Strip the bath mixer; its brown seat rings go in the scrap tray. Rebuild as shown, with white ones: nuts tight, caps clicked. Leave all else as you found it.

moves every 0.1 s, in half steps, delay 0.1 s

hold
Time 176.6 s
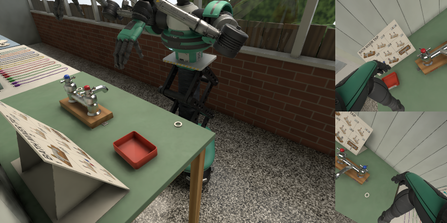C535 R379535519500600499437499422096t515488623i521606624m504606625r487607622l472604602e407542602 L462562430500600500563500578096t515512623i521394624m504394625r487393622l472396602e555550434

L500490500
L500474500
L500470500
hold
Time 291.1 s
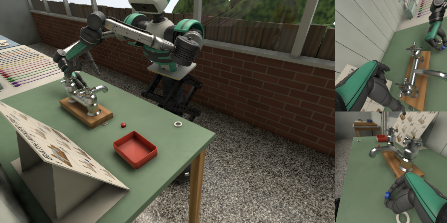C535 R380624496547588508516500401009t515529624i515561626m506545563r490542556l478542551e372579598 L413576433500600500600500508070t516512623i515398625m506457574r490460566l479461560e514560444

R507496502494500539500e502476520
R509498502496500538500
R506498500494500537500
R509500502494500537500
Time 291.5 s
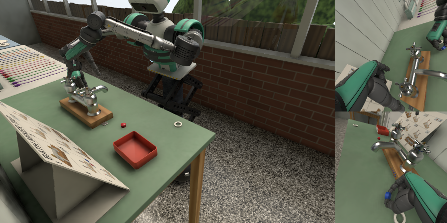C535 R381624496522597504516500401009t515529624i515561626m506545563r490542556l478542551e372575602 L413576433500600500600500507070t516512623i515398625m506457574r490460566l479461560e514560444

R507498502494500537500
R509498502494500537500
R507500502494500539500
R509500502494500539500
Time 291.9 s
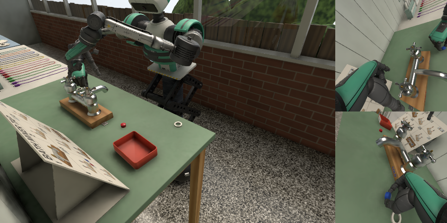C535 R381624496496600499516500401009t515529624i515561626m506545563r490542556l478542551e373573604 L413576433500600500600500507070t516512623i515398625m506457574r490460566l479461560e514560444

R508502500494500537500
R508502500494500537500
R507502502494500539500
R507502502494500539500
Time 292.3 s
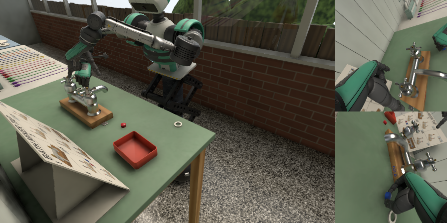C535 R382624496470595495516500401009t515529624i515561626m506545563r490542556l478542551e373574605 L413576433500600500600500508070t516512623i515398625m506457574r490460566l479461560e514560444

R507502502496500537500
R506502500495500535500
R506502500494500531500
R504502501496498524500
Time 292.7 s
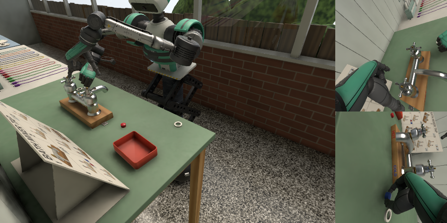C535 R382624496447584491516500401009t515529624i515561626m506545563r490542556l478542551e373576603 L413576433500600500600500508070t516512623i515398625m506457574r490460566l479461560e514560444

R502506501498500515500
R500508500e498498494
R500508500501500502500
hold
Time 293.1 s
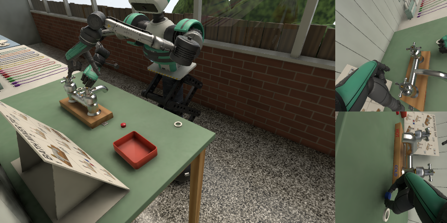C535 R382625496439579490516500401009t515529624i515561626m506545563r490542556l478542551e372576602 L413576433500600500600500508070t516512623i515398625m506457574r490460566l479461560e514560444

hold
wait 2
R500502500
R500506500
R501508502
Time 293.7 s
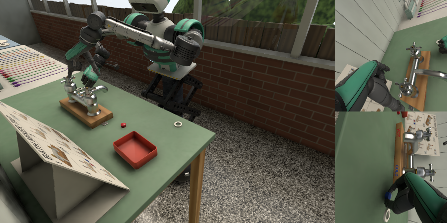C535 R382626496439579490516500401009t515529624i515561626m506545563r490542556l478542551e372576602 L413576433500600500600500508070t516512623i515398625m506457574r490460566l479461560e514560444

R501508502
R501508502
R500498500
hold
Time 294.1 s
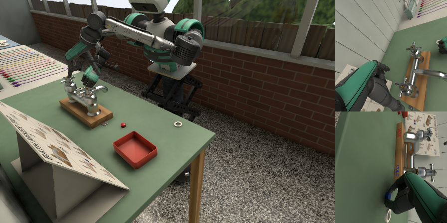C535 R383627496439579490516500401009t515529624i515561626m506545563r490542556l478542551e373576602 L413576433500600500600500508070t516512623i515398625m506457574r490460566l479461560e514560444

hold
hold
hold
hold
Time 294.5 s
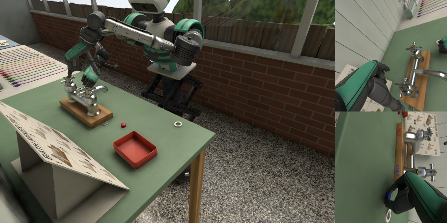C535 R382627496439579490516500401009t515529624i515561626m506545563r490542556l478542551e372576602 L413576433500600500600500508070t516512623i515398625m506457574r490460566l479461560e514560444

Rt500507498i501493498
Rt500502500i500498500
Rt500499500i500501500
Rt500499500i500501500
Rt500498500i500502500
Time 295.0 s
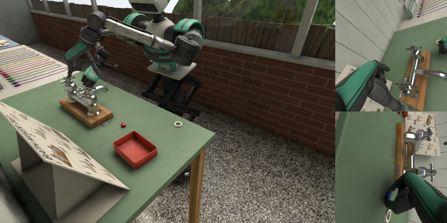C535 R382627496439579490516500401011t515528624i515563626m506545563r490542556l478542551e372576602 L413576433500600500600500508070t516512623i515398625m506457574r490460566l479461560e514560444

Rt500498500i499502500
Rt500494500i499508500m500500502r500499502l500499501
Rt500490500i500512499m500498504r500499504l500499503
Rt500493500m500499507r500498507l501498506
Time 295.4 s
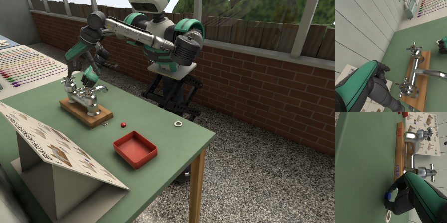C535 R382627496439579490516500401018t515524624i515568626m506545564r490542557l478542551e372576602 L413576433500600500600500508070t516512623i515398625m506457574r490460566l479461560e514560444

Rm500499506r500499506l501499504
Ri500501500m500500506r500500504
Rm500500504r500500502l500500502
Rr500500502
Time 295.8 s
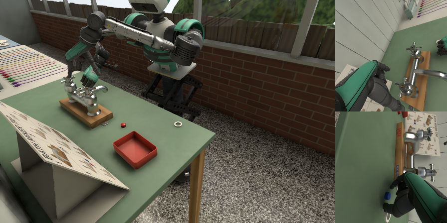C535 R382627496439579490516500401026t515518624i515575625m506543572r490541563l478540556e372576602 L413576433500600500600500508070t516512623i515398625m506457574r490460566l479461560e514560444

Rr500500502
Rm500500501r500500502l500500502
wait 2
R501484502l501499501
R501468502
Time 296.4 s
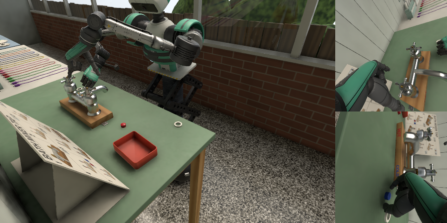C535 R382626496439579490516500401026t515518624i515575625m506543574r490540566l478540559e372576602 L413576433500600500600500508070t516512623i515398625m506457574r490460566l479461560e514560444

R500460500
R502464499
R502478499
hold
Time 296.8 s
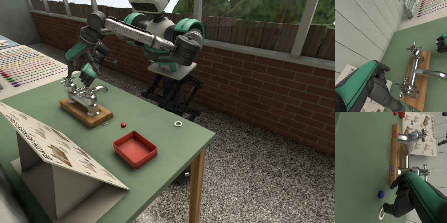C535 R383619496439579490516500401026t515518624i515575625m506543574r490540566l479539560e372574602 L413576433500600500600500508070t516512623i515398625m506457574r490460566l479461560e514560444

hold
hold
R500498500500502492500
R498500499501502481500
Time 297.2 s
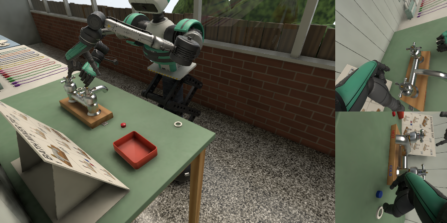C535 R383619496441580490516500401026t515518624i515575625m506543574r490540566l479539560e372574602 L413576433500600500600500508070t516512623i515398625m506457574r490460566l479461560e514560444

R494500500503504472500
R494500500505504465500
R494498500504504463500
R494500500504506463500
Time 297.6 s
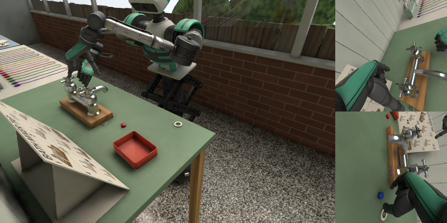C535 R382619496460591494513499401026t515518624i515575625m506543574r490540566l479539560e373573604 L413576433500600500600500508070t516512623i515398625m506457574r490460566l479461560e514560444

R494500500504506463500
R493500498504506463500
R493502498502504464500
R496502499503504466500
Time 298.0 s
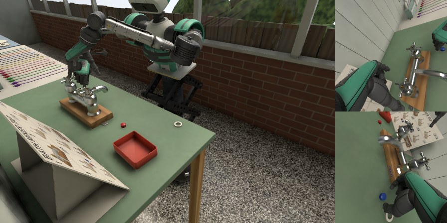C535 R382620496484599498509500400026t515518624i515575625m506543574r490540566l479539560e373573604 L413576433500600500600500508070t516512623i515398625m506457574r490460566l479461560e514560444

R496500501502504470500
R498500499502504479500
R498500499501502489500
hold
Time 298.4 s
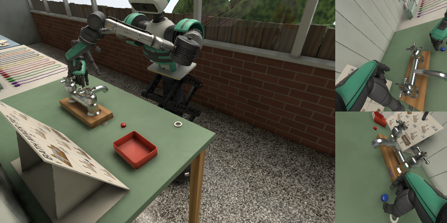C535 R381620496500600500507500400026t515518624i515575625m506543574r490540566l479539560e373573604 L413576433500600500600500508070t516512623i515398625m506457574r490460566l479461560e514560444

hold
hold
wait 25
R500470500t500499500i500501500 L500506500500502500500t500495501i500501500
R499438498e498478494 L500514500t500489501i500507500
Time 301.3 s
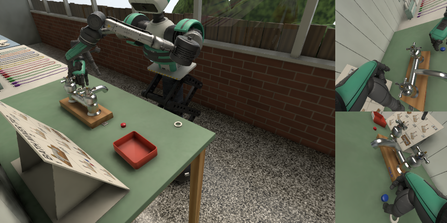C535 R381619496500600500507500400026t515518624i515575625m506543574r490540566l479539560e373573604 L413577433500600500600500507068t516511623i515399625m506457574r490460566l479461560e514560444

R500412492e496470487 L500520500500504500500t499484501i499511500
R500404485 L500524500500504500500t499487500
R499400473 L498528501500506500500t500488500i500510500
R498400461 L498528501500506500500t500487500i500512500
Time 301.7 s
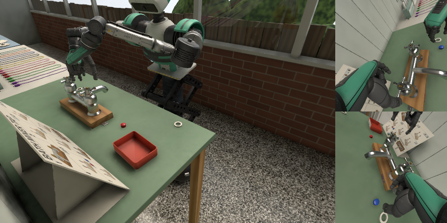C535 R381600493500600500507500400027t515517624i515576625m506543574r490540566l479539560e372567600 L413581433500600500600500504045t515494624i515411625m506457574r490460566l479461560e515563443

R496410447 L498526501500506500500t500493500i500512500
R495422431 L500524500t500496500i500504500
R495444414500502500500e503468406 L500522500501502502500t500497500i500504500
R494466404e509472406 L500520500
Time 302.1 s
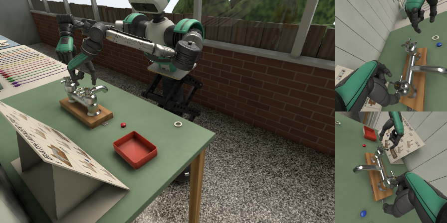C535 R380584479500600500507500400027t515517624i515576625m506543574r490540566l479539560e371561583 L413587433500600500600500501032t515486624i515421626m506457574r490460566l479461560e516566443

R492492405 L500518500t500497500
R493512415 L500520500t500496500i500505500m500500499l500500499
R495530443 L500520500t500499500i500501500m500499500
R497538474 L500518500
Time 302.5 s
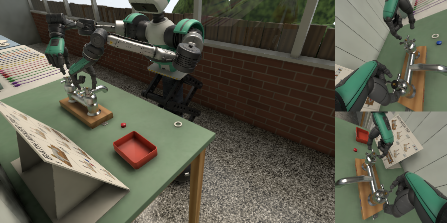C535 R379585463500600501506501400027t515517624i515576625m506543574r490540566l479539560e374560567 L412591433500600501600500501026t515482624i515425626m506457574r490460566l479461559e516568443

R498544492 L501512502
R500542500 L501508502
R501528502
L502502499
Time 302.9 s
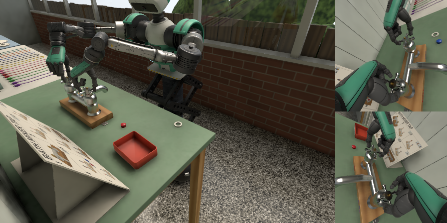C535 R379593462500600500506500400027t515517624i515576625m506543574r490540566l479539560e374564567 L412593433500600500600500501028t515483624i515424626m506456574r490460566l479461559e517569443

R500500500
hold
Rt500503500i500498500 Lt500498500i500503500
Rt500505500i500495500 Lt500495500i500505500
Rt500505500 Li500505500
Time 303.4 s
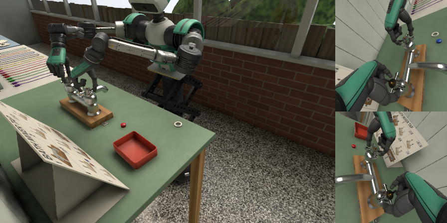C535 R379593462500600500506500400024t515520624i515574625m506543574r490540566l479539560e374564568 L413593433500600500600500501025t515481624i515426626m506456574r490460566l479461559e517569443

Rt500505500i500495500 Lt500496500i500505500
Rt500504500i500495500 Lt500496500i500506500
Rt500504500 Lt500496500i500506500
Rt500504500i500495500 Lt500496500i500506500
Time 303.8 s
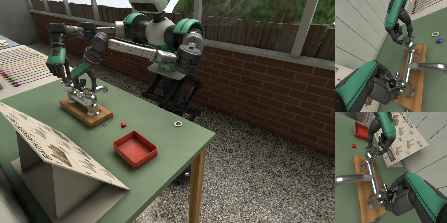C535 R379593462500600500506500400016t515525624i515568625m506543574r490540566l479539560e374564568 L413593433500600500600500501017t515476624i515432626m506456574r490460566l479461559e517569443

Rt500504500i500495500 Lt500496500i500506500
Rt500504500i500495500 Lt500495500i500506500
Rt500501500i500499500 Lt500499500i500502500
Rt501505498i501495498m500500499r500500499l500500499 Lt500495499i500506498m500500499r500500499
Rt501511497i501489497m500500497r500500497l500500497 Lt501491497i502511496m500500497r500500497l500500498
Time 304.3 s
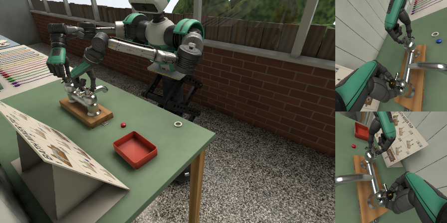C535 R379593462500600500506500400012t515527625i515565626m506543574r490540566l479539560e374564568 L413593433500600500600500501013t515474625i515435626m506456574r490460566l479461559e517569443

R500496500t501514496i502486496l501500497 L500498500t501487496i502514495
R500480500m500500497r500500497 L501482502m500500497r500500497l501500497
R501462502t500509498i501491498m500500497r500500497l501501497 L501466502t501486497i502514496m500500497r500500497
R501450502t500506499i500495499m500500497 L502454501m500500497l501499498
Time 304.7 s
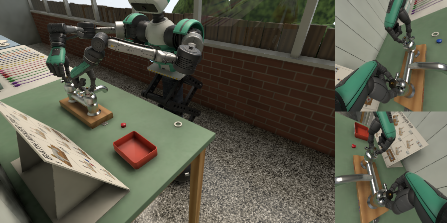C535 R379591461500600500506500400010t515529624i516563625m507543571r490540563l479539557e374562567 L412591433500600501600500501011t515473624i515437625m506456571r490460563l479460556e516568443

R497452505m500500497r500500497l500500498e504474499 L505456503t501485496m500500497r500500497l500499498
R482462517i501494498m500500497r500501497l500501498 L522464504m500500497l500500498
R460476534m500500497 L543478507m500500497r500499497l500500498
R439498550 L571494509499498498500t501488497i502512496m500500497r500499497l500499498e571498493
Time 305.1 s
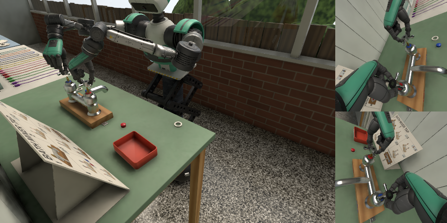C535 R376582464500600500506500400010t515528624i515564625m507544567r490541559l479540553e374559569 L415584434500600500600500501011t515472624i515437626m506456567r490460560l479460554e519565443

R428520562i501495499m500501498r500501499 L587512513499498498500t501490498i501511497m500500497l500499498
R425538565m500501499 L591532514500496500500t502488497i502513496m500500497r500499498l500499498
R428550562 L585552514t501486496i502514495m500499498
R433564556 L574570511r499499499
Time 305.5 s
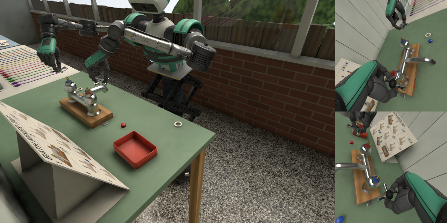C535 R362587476500600500506500400011t515529624i515565625m507544565r490542558l479541553e371564580 L432587436499600500600501503011t515473624i515438625m506455563r490459557l478459551e538568443

R440574552500498500500e496526547 L560582506501498498500t501485496r499498499
R448582546e499528542 L545592506499496498500t501487497i502512497
R455588540e499528534 L533596505t501492498i501507498
R465598531e501532525 L524600504500498500500t501494499i501506499r500500501
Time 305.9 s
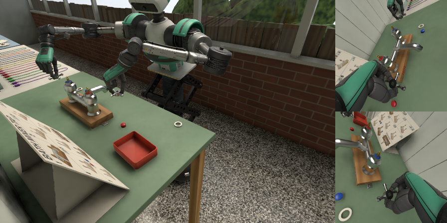C535 R350603486500600500507500400011t515529624i515565625m507545565r490542558l479541553e371570589 L443605438500600499600500505011t515472624i515437626m506455563r490457556l478458551e551574446

R475598522e501530518 L515596502502498499500i501507498m500501501l501500501
R485584513500500500500 L508578500m500501502r500500502
R493570506t501505499i501494498 L504560501499498498500r500500501
R496542501 L502536499t500492498
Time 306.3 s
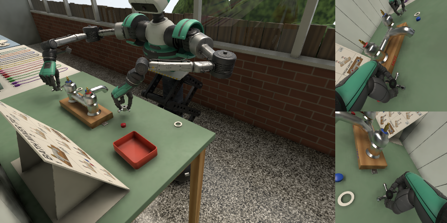C535 R345622490500600500507500400011t515529624i515565625m507545565r490542558l479541553e371576591 L446623438500600500600500506012t515473625i515437625m506456564r490457557l479458552e554578447

R500526500 L501522502
R502510501 Lt500493498
R502504501 Ll500501501
L500502500t501492498i501508498
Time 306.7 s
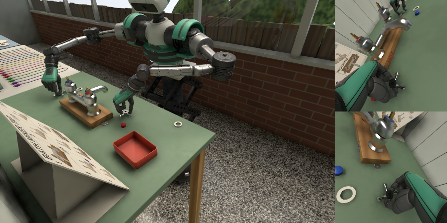C535 R345626490500600500507500400011t515528624i516564625m507545565r490542558l479541553e371577592 L446627438500600499600500507011t515473624i515437625m506456565r490457557l479458552e554579448

L500502500t501493499i501507499
Rt500505499i500495499 Lt501495499i501505499
R500500500t500502500i500498500 Lt500498500i500502500
Rt500499500i500501500 L500500500t500501500i500499500
R500498500t500499500i500501500 Lt500501500
R500496500t500498500i500502500 L500496500t500502500i500498500
R500482500t500497500i500502500 L500480500t500503500i500497500
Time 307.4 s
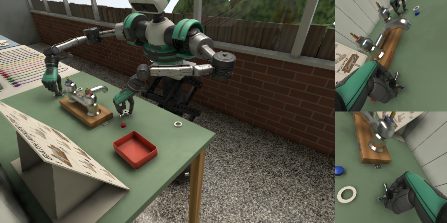C535 R345626490500600500507500400013t515527624i515566625m507545565r490542558l479541553e371577592 L446627438501600500600499507014t515474624i515436626m506456565r490457558l478459553e554579448

R500470500t500494500i500506500m500500501r500500501l500500501 L500462500t500506500i500492500m500500501r500501501l500500501
R500466500t500493500i500507500m500499505r500500502l500498503 L501456502t500506500i500491500m500500502r500500502l500500502
R500474500m500500506l501498503 L501462502t500504500m500503505r500503504
R500484500m500500506r500500502l501498503 L500476500m500500506r500503504l501502503
